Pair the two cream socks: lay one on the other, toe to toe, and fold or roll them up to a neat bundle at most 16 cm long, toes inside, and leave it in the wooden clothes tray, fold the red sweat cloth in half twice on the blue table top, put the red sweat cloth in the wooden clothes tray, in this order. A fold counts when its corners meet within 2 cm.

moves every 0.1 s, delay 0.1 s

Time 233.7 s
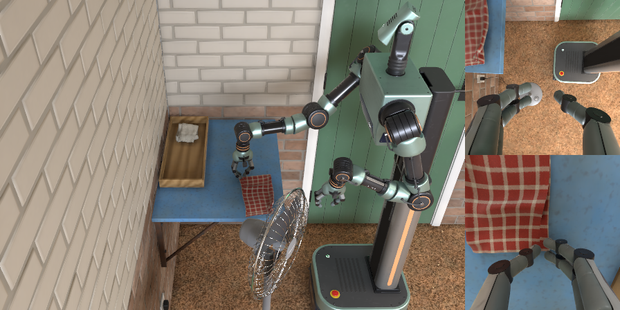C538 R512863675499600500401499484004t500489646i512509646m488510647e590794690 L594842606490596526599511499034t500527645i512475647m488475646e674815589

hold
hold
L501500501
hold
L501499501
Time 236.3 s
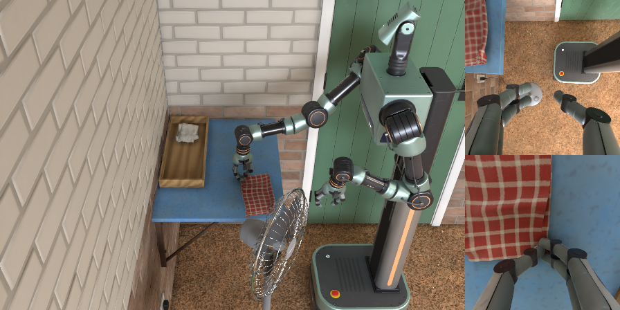C538 R512868675498600500401498484000t500495646i512503647m488503647e589793691 L595842606490596526599511500034t500527645i512475647m488475646e674815590

Rt500510495i500491496m500491496
Rm500491496
hold
hold
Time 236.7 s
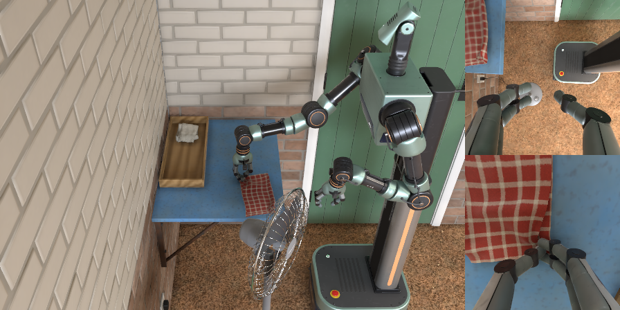C538 R512868675498600500401498484000t500497644i512501646m488500646e589793691 L595842606490596526599511500034t500527645i512475647m488475646e674815590

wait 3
R501500500
R501499500
R499497500
R498496499
R497497499
R498498498
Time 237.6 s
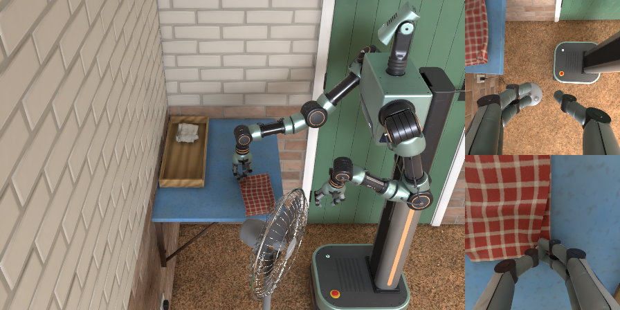C538 R511867675499600500401499484000t500497644i512501647m488501646e588792691 L594842606490596526599511500034t500527645i512475647m488475646e674815590

hold
R501499500
hold
hold
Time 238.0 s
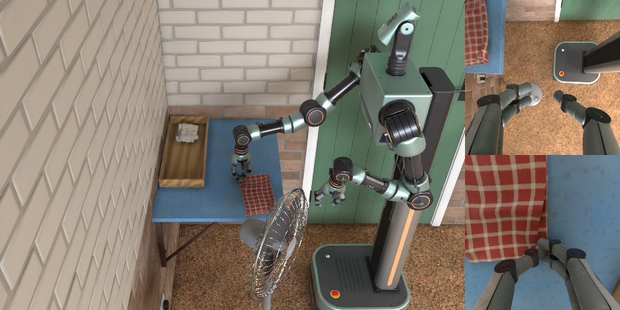C538 R510867674499600500401499484000t500497644i512501647m488501646e587791691 L594842606490596526599511500034t500527645i512475647m488475646e674815590

Rt500498501i500503500m500503500
hold
Rt500497501i500503500m500503500
R501499501t500498500
hold
Rt500499500i500500499
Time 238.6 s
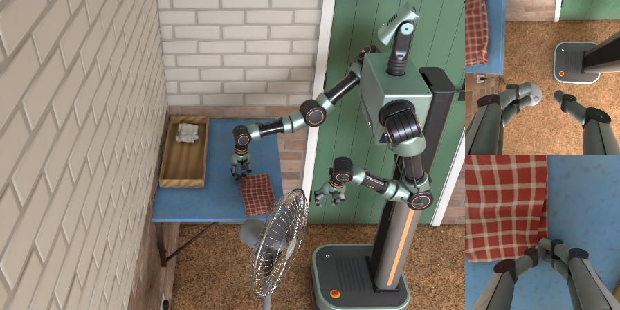C538 R510867674499600500401499484000t500496644i512503646m488503646e587791691 L594842606490596526599511500034t500527645i512475647m488475646e674815590

Rt500499500m500500499
Rt500501500i500499500
Rt500500499i500499500
R502498501t500495501i500504501m500504501
R502498501500500501500t500483502i500515501m500515502
R502497500500500502500t500479502i500519501m500524502
R501496500t500478500i500522500m500522500
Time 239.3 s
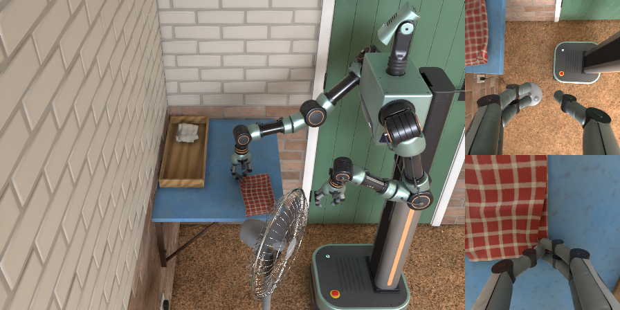C538 R510867675498600500401498484000t500492644i512507647m488507646e588792691 L594842606490596526599511500034t500527645i512475647m488475646e674815590

R501495500t500486500
R501494501
R502487500499500498500m500502500
R504480500499500496500i500501500
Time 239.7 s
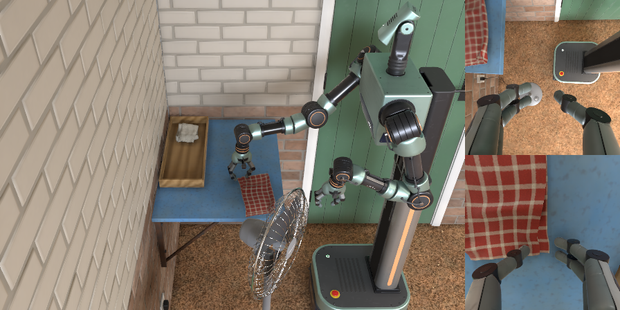C538 R510865675497600500401497484040t500471645i512528647m488528646e589793690 L594842606490596526599511500034t500527645i512475647m488475646e674815590

R510472500498499494500t500501500
R519469500497499490500t500501500i500499500
R520474501497500490500
R516481501497500492500
